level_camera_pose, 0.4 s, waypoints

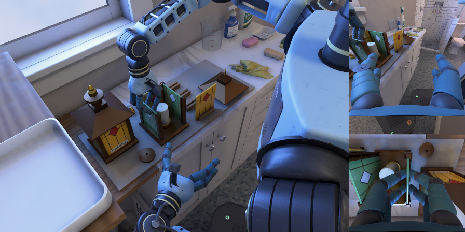R -116 550 535, 5 100 -7, -75 -1 -67, 0, tips 19 -5 130, 19 9 130, -19 8 131, -19 -6 131. L 12 549 334, 39 24 89, 91 0 -40, 112, tips 19 66 131, 19 -66 131, -19 -66 131, -19 66 131. Base. Camera 700, -4 74 67, 100 6 0
R471637384505600493425499433000t500500500i500500500m500500500r500500500 L503637334539524589591500460112t500500500i500500500m500500500r500500500 B500500500

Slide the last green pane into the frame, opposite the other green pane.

R471635384505600493425499433010t500491500i500508501m500508500r500491500
